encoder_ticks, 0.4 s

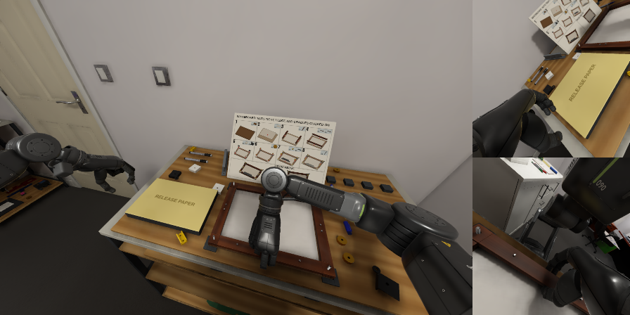R joints 75 31 -76 101 111 -99 -93, 343 -90 37, -1 0 -100, -97 26 1, 26, tips 15 25 125, 24 66 126, 6 67 125, -10 43 57, -22 41 51. L joints 86 73 -73 89 102 -64 -25, 522 398 136, 0 0 -100, -79 61 0, 40, tips 15 -19 124, 24 -74 126, 7 -74 126, -10 -40 66, -21 -39 60. Torso joints 228. Base. Head 0 30. Camera 136 2 531, 81 0 -59, 0 -100 0
2906,2400,1180,3198,3310,917,994,26,15,25,125,24,66,126,6,67,125,-10,43,57,-22,41,51,3032,2880,1218,3058,3210,1320,1761,40,15,-19,124,24,-74,126,7,-74,126,-10,-40,66,-21,-39,60,228,0,0,2048,2047,2389

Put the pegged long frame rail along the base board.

2905,2400,1179,3197,3310,917,993,30,15,24,125,24,67,126,6,68,126,-10,43,57,-22,42,51,3032,2879,1218,3058,3210,1320,1761,40,15,-19,124,24,-74,125,7,-75,126,-10,-40,66,-21,-39,60,228,0,0,2048,2046,2389
